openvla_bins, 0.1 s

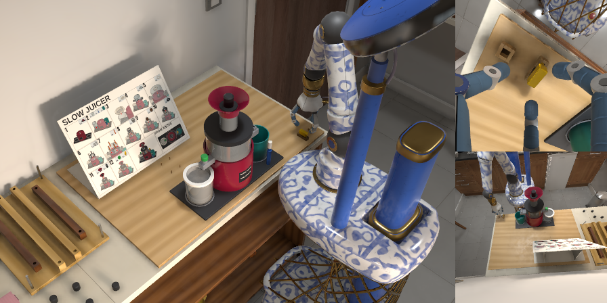R 297 -103 1997, 0 70 71, -65 54 -53, 55, tips 0 -36 146, 31 18 146, -31 18 147. Base. Camera 1433, 0 -70 -72

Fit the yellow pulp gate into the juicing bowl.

128 128 128 128 128 128 99 128 128 128 128 128 128 128 128 128 128 128 128
